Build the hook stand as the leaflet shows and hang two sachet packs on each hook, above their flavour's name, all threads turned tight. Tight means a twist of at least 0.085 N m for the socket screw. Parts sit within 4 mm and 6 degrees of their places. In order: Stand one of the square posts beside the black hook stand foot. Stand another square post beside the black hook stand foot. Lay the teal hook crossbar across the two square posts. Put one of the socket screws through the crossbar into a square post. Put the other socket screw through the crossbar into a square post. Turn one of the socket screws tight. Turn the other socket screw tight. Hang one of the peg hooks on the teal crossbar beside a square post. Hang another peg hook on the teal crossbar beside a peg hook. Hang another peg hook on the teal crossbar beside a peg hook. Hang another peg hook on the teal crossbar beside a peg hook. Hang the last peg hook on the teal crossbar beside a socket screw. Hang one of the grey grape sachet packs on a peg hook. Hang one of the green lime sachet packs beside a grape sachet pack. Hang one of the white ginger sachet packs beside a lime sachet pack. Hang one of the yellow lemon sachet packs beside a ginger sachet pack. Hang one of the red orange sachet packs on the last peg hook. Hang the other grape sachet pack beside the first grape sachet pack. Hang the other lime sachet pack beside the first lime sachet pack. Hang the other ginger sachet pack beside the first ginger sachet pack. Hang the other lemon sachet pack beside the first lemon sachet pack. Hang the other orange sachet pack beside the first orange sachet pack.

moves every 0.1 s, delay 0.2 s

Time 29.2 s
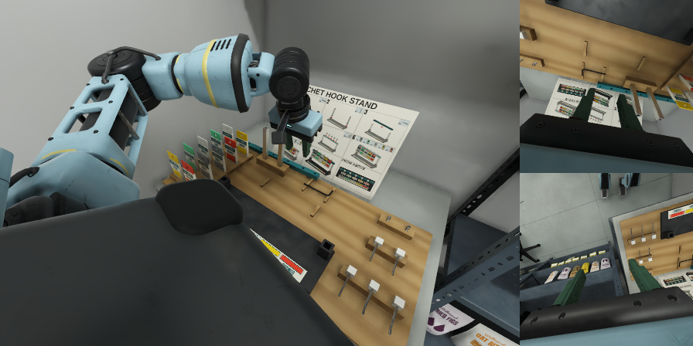C542 R589548251503600505425499566070e615518180 L528581362522594526423500563041e440532350 E551541

R490521518504486497460 L483524534503500498500e483510496
R489520519505485497460 L483523535503500497500
R490522518504485498460 L483525535502500498500
R490517517504486498472 L485521532503500498500
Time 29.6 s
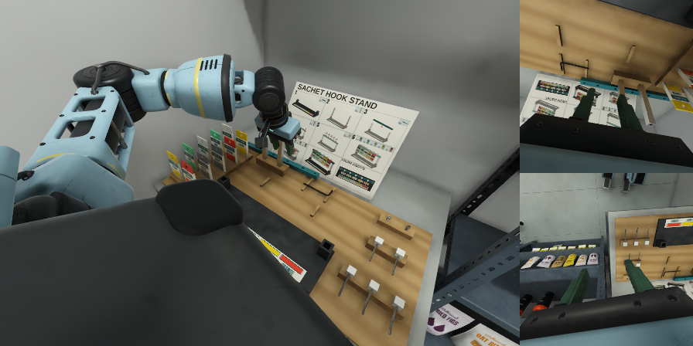C542 R584556259506599512412499548057e614518184 L520591377525592530423500564041e431537349 E551541

R494512510502492498500 L490514519
L496505507
hold
hold
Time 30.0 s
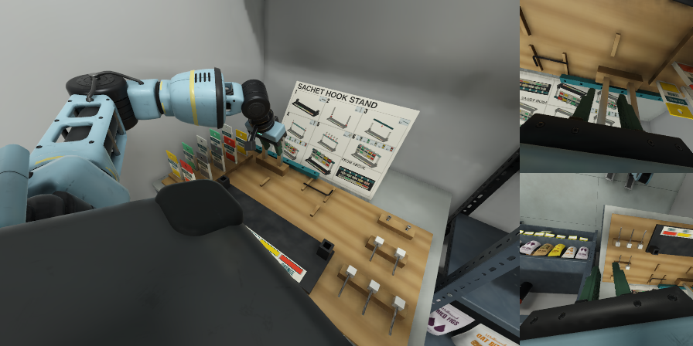C542 R581562264506598517406500533022e615523189 L514599387527591532423500564041e427541347 E551541

hold
hold
L506506506
L512512513
L514514516
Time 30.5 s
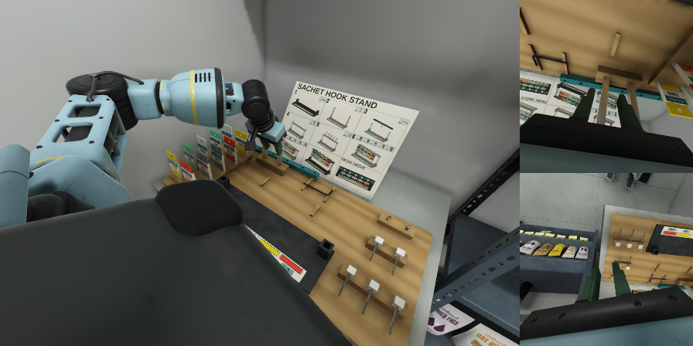C542 R581562264506598517406500533022e614523189 L514599388526591533423499564041e427541347 E551541

L513513516
L511510513
L508508510
L505505507
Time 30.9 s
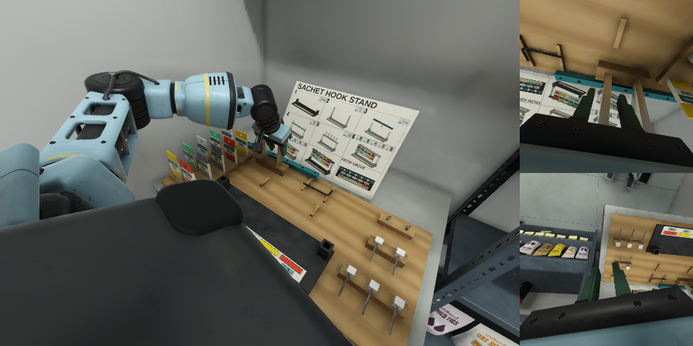C542 R581562264506598517406500534022e614523189 L520604394526591533423499564041e434541350 E551541

hold
L501500501
L501500500500500500460
hold
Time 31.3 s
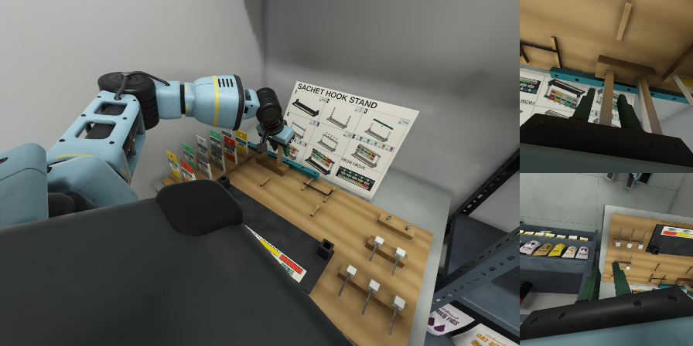C542 R581562264506598517406500534022e614523189 L522607397526591533423499564041e438542351 E551541

L500500501
hold
hold
hold
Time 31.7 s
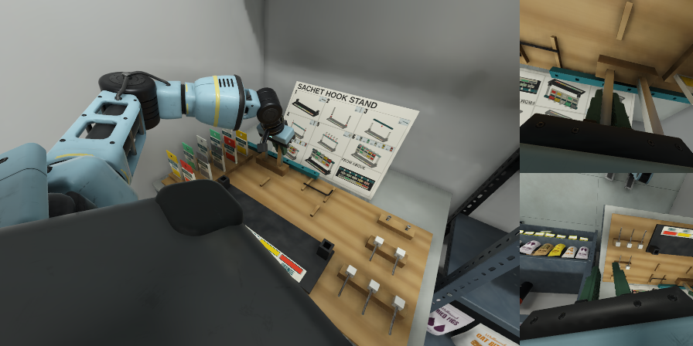C542 R581562264506598517406500534022e614523189 L522607397526591533423499564016e438542351 E551541

L500488500e499493499
L500475499
L501462494
L503459487
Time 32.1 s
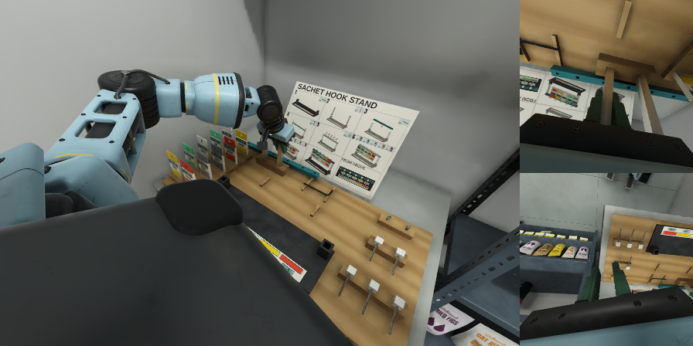C542 R581562264506598517406500534022e615523189 L523604397526591533423499564016e438541351 E551541

L508468472
L512484456
L514495448e502493500
L515498447
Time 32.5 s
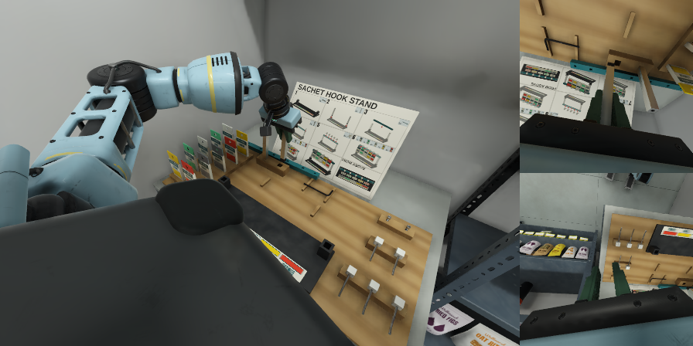C542 R581563265506598517406500534022e615523189 L525590389526591533423499564016e437538350 E551541

L515499448
L514500448
L514499447
L514499447e523490503
